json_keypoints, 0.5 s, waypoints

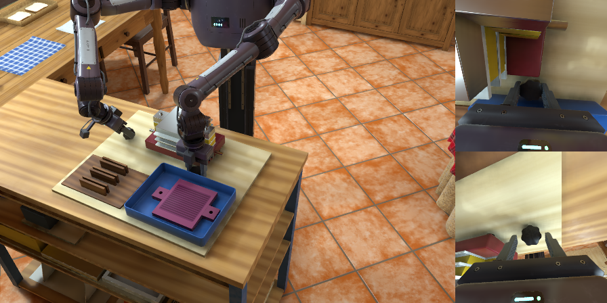R 402 -355 54, -43 29 -85, -56 -83 0, 58. L 563 -70 31, 0 0 -100, 36 93 0, 42. Base. Camera 1584 166 1052, -74 -10 -67, -11 99 -2
{"right": {"points": [454.4, -390.0, 156.2, 424.2, -322.8, 53.8, 380.3, -387.3, 54.1]}, "left": {"points": [563.3, -69.8, 151.5, 574.2, -40.8, 31.4, 552.0, -98.9, 31.5]}, "base": [0.0, 0.0, 0.000]}

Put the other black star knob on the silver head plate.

{"right": {"points": [445.0, -383.9, 137.9, 414.8, -316.7, 35.4, 371.0, -381.3, 35.7]}, "left": {"points": [563.2, -69.5, 151.4, 572.3, -45.7, 31.4, 554.0, -93.6, 31.5]}}
